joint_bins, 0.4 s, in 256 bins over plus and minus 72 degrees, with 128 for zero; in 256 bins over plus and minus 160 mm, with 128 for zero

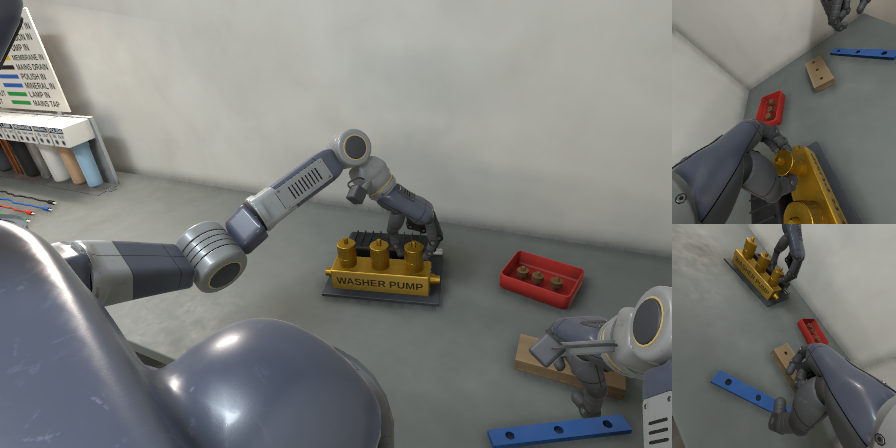R joints 84 62 -71 103 79 -79 -23, 447 -339 96, 0 0 -100, 84 54 0, 22, tips 17 21 107, 17 72 108, 6 44 74, -10 40 66, -21 39 59. L joints -5 69 -27 42 52 -80 -43, 639 -37 101, 0 0 -100, -37 93 0, 31, tips 14 -24 124, 24 -70 125, 6 -69 126, -9 -41 57, -21 -41 52. Torso joints 588. Base. Camera -1 -333 594, 69 51 -51, 54 -84 -11

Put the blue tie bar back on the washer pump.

128 128 128 128 128 128 128 57 128 128 128 128 128 128 128 128 128 128 128 128 128 128 128 128 119 128 146 110 132 160 97 129 139 130 129 119 129 128 120 129 128 128 129 128 129 129 128 128 128 128
